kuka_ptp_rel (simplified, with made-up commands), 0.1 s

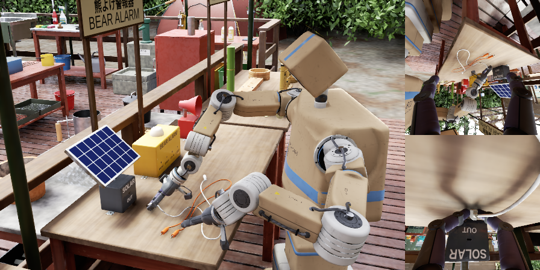R joints 99 -6 -122 69 -60 -23 89, 581 -95 14, 64 -12 -76, 18 98 0, 8, tips 0 -12 144, 0 12 146. L joints 75 75 -59 115 -60 31 -27, 377 253 161, 16 -76 -63, 98 21 0, 126, tips 0 75 146, 0 -74 147. Torso joints 415. Base. Camera 416 1303 811, -1 -93 -35, -100 2 -1

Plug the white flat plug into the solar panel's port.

R: PTP_REL {A1 0.31, A2 0.24, A3 0.80, A4 -0.88, A5 -0.40, A6 2.49, A7 -1.20}
R: GRIP(8.9)
